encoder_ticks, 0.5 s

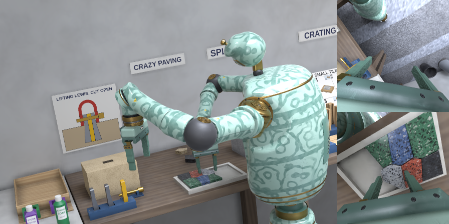R joints 100 34 -118 124 -128 79 -45, 363 -130 841, 0 0 -100, 90 44 0, 61. L joints 131 76 -101 106 154 -136 82, 416 422 1108, 0 0 -100, 0 100 0, 110. Torso joints 297. Base. Camera -194 1691 1608, 35 -90 -25, -94 -32 -14
3186,2433,707,3462,591,2951,1532,61,3536,2913,897,3249,3802,498,2981,110,297,0,0,2048

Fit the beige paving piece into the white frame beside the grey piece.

3216,2454,720,3475,616,2975,1533,61,3536,2912,897,3250,3803,498,2982,110,297,0,0,2048
